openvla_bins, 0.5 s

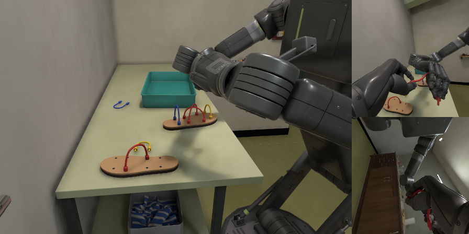R 166 -36 563, 19 84 -50, 88 -37 -30, 3, tips 16 39 124, 22 56 125, 4 58 125, -12 51 122, -27 54 110. L 96 -70 519, 15 29 94, 56 76 -33, 1, tips 17 -35 125, 17 -56 125, 7 -45 63, -10 -43 56, -22 -42 51. Base. Camera 454, 1 -91 -42

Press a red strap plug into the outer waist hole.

100 135 141 114 136 157 0 128 128 128 128 128 128 128 128 128 128 128 128 128 128 128 104 128 145 146 116 93 0 128 128 128 128 128 128 128 128 128 128 128 128 128 128 128 128 128 128
